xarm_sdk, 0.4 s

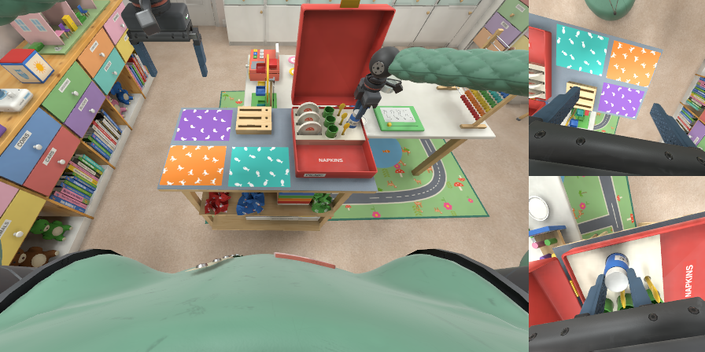R 754 -379 864, 0 1 -100, -100 1 0, 32. L 579 202 1163, 0 0 -100, 0 100 0, 110. Base. Head 0 60. Camera 129 -1 1455, 49 0 -87, 0 -100 0
right.set_servo_cartesian([753.7, -379.2, 864.3, -180.0, 0.5, -90.5])
right.set_gripper_position(246)
left.set_servo_cartesian([578.5, 201.6, 1162.9, 180.0, 0.1, -180.0])
left.set_gripper_position(850)
base.move(0.0, 0.0, 0.0)
head.move(0.0, 60.2)

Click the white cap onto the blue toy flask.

right.set_servo_cartesian([752.8, -379.5, 859.5, -180.0, 0.6, -90.5])
right.set_gripper_position(354)
left.set_servo_cartesian([578.4, 201.7, 1162.7, 180.0, 0.1, -180.0])
